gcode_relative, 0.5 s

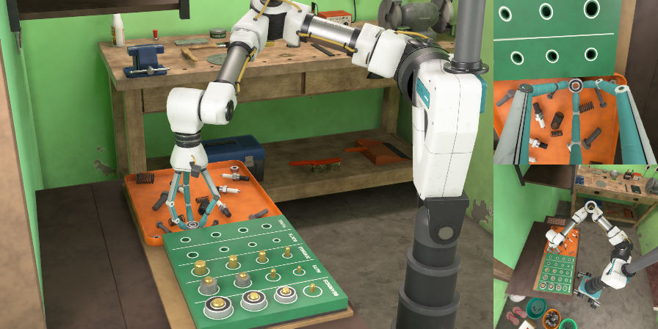R 570 -40 49, 0 0 -100, 97 -23 0, 24, tips 0 -22 199, 19 12 199, -10 6 197. Base. Camera 401 1334 825, 3 -91 -41, -100 -3 -1

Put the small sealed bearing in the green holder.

G91 G1 X-68.8 Y67.7 Z42.6 A0.1 B-0.2 C4.1 S8.9
